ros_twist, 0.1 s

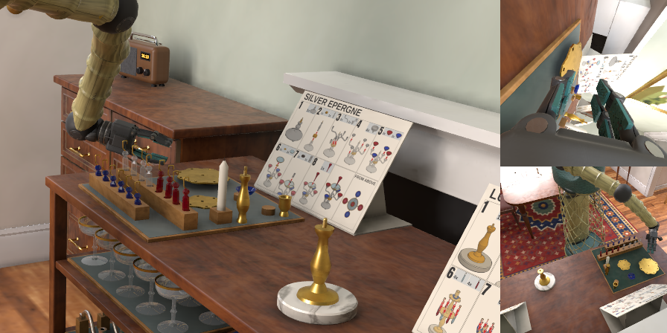R 837 62 89, 63 -74 -23, 15 -17 97, 40. Base. Camera -568 -1636 657, 69 67 -26, 71 -70 7

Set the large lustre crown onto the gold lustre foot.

twist: {linear: {x: -0.001, y: -0.003, z: -0.005}, angular: {x: -0.01, y: -0.02, z: -0.02}}
gripper: {position: 0.040}
cmd_vel: {linear: {x: 0.000, y: 0.000}, angular: {z: 0.00}}
